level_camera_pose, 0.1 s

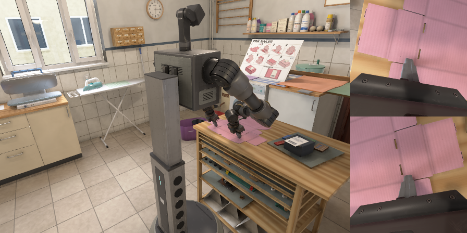R 420 742 1302, 38 89 24, 53 1 -85, 0. L 290 742 1508, 38 89 24, 53 0 -85, 0. Base. Camera 1609, -2 40 92, 100 6 0
R605685575538589524553501415000 L572686627538589524553500415000 B500500500

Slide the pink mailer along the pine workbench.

R602687573537590523553500415000 L569687624537590523554500416000
